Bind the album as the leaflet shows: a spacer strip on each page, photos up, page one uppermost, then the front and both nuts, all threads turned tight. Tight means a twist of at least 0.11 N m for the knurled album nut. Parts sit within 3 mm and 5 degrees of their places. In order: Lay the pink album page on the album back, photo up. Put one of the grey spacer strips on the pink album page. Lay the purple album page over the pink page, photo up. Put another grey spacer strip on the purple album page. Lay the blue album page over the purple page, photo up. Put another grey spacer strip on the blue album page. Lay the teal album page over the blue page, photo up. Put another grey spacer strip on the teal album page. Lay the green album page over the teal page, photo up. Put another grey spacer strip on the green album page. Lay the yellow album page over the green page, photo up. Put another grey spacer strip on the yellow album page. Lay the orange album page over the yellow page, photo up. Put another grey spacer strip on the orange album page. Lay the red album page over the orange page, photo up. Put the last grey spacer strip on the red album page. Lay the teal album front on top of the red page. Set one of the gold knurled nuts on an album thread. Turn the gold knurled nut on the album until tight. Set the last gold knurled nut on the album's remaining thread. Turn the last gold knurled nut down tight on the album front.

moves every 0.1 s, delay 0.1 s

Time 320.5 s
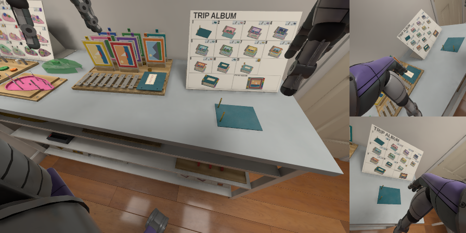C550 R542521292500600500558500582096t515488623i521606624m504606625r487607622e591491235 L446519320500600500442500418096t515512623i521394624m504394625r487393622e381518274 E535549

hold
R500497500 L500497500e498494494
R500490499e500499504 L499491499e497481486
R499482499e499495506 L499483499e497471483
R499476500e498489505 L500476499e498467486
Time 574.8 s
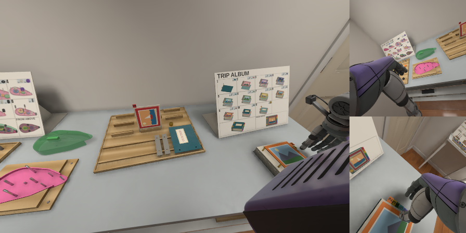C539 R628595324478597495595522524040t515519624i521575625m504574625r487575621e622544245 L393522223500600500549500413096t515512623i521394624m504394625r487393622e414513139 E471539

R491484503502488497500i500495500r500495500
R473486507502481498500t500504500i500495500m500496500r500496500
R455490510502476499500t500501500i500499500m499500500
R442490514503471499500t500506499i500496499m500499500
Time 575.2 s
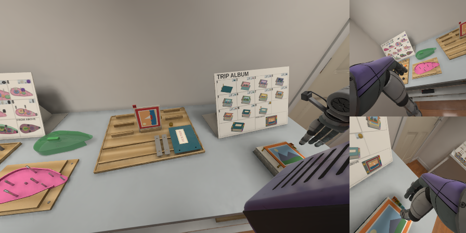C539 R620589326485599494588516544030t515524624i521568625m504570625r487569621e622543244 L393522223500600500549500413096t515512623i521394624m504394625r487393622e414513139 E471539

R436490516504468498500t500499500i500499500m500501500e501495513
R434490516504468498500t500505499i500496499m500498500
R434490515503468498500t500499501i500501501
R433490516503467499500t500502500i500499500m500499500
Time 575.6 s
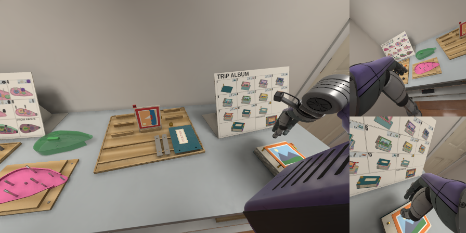C539 R592585333492599494559510580025t515527624i521566625m504569625r487568621e622542249 L393522223500600500549500413096t515512623i521394624m504394625r487393622e414513139 E471539

R433490516504467499500t501508498i500496499m500498499
R433490514504467499500t500499500i500501500m500499500
R432491512503467499500
R432493511503466500500m500500501
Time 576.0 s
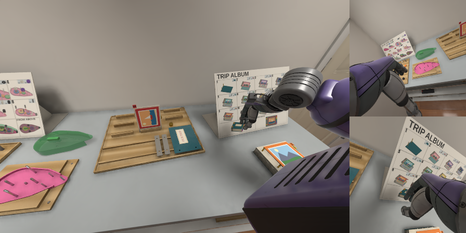C539 R564580339497600496514504599021t516530623i521565625m504568625r487568621e620540265 L393522223500600500549500413096t515512623i521394624m504394625r487393622e414513138 E471539

R431495509504465501500
R434496506504466501500
R434497503503467502500
R431498502502466503500
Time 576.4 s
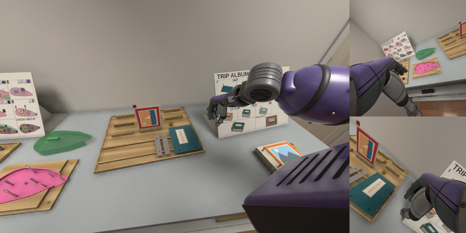C539 R534578342498600501463499593026t515526624i521567625m504568625r487568621e613535283 L393522223500600500549500413096t515512623i521394624m504394625r487393622e414513138 E471539

R432500500502466503500
R432502497502465503500e466491539 Le500500500
R435502496502467504500
R434504495501466504500
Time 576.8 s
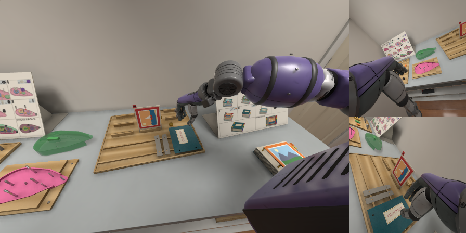C539 R505578341495600501422495562026t515526624i521567625m504568625r487568621e600529301 L393522223500600500549500413096t515512623i521394624m504394625r487393622e414513138 E471539

R438506495502466504500
R448515493502466504500e458494527
R462523492501467504500e464500520
R477529492501469504500e473509514
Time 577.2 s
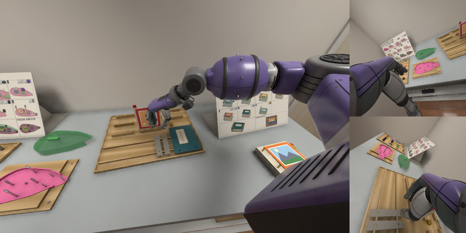C539 R480583338490600500402490515026t515526624i521567625m504568625r487568621e582527315 L393523223500600500549500413096t515512623i521394624m504394625r487393622e414513138 E471539

R488533492501473503500e479513510
R496528493501480503500e486510506
R499520495501487502500e493508503
R501509498501494501500e498504501
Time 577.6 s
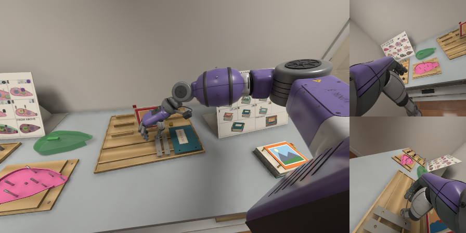C539 R475595334487599496403486480026t515526624i521567625m504568625r487568621e572531320 L393523223500600500549500413096t515512623i521394624m504394625r487393622e414513138 E471539

Re500500500
hold
hold
R500501500
